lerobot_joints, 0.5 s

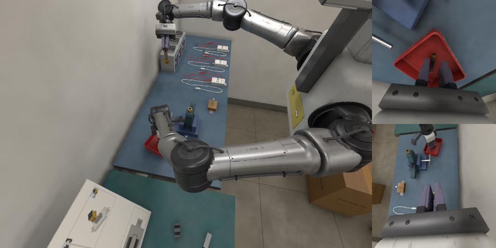R joints 101 22 -124 34 -12 91 -100, 687 -211 310, -19 72 -67, 97 25 0, 7. L joints 82 26 -108 80 86 -68 88, 579 141 43, 0 0 -100, -53 85 0, 22. Torso joints 338. Base. Camera 361 558 735, 16 -61 -78, -96 -29 3
{"right_j1.pos": 101.3, "right_j2.pos": 21.6, "right_j3.pos": -123.9, "right_j4.pos": 33.6, "right_j5.pos": -11.8, "right_j6.pos": 91.2, "right_j7.pos": -100.1, "right_grip.pos": 8, "left_j1.pos": 82.3, "left_j2.pos": 26.1, "left_j3.pos": -107.8, "left_j4.pos": 80.3, "left_j5.pos": 86.2, "left_j6.pos": -68.1, "left_j7.pos": 88.2, "left_grip.pos": 23, "t1.pos": 337.8, "forward.pos": 0.0, "left.pos": 0.0, "turn_left.pos": 0.0}

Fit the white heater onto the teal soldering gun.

{"right_j1.pos": 101.3, "right_j2.pos": 21.6, "right_j3.pos": -123.9, "right_j4.pos": 33.5, "right_j5.pos": -11.8, "right_j6.pos": 91.3, "right_j7.pos": -100.1, "right_grip.pos": 0, "left_j1.pos": 82.7, "left_j2.pos": 26.2, "left_j3.pos": -107.7, "left_j4.pos": 80.6, "left_j5.pos": 86.4, "left_j6.pos": -68.5, "left_j7.pos": 88.2, "left_grip.pos": 39, "t1.pos": 338.0, "forward.pos": 0.0, "left.pos": 0.0, "turn_left.pos": 0.0}
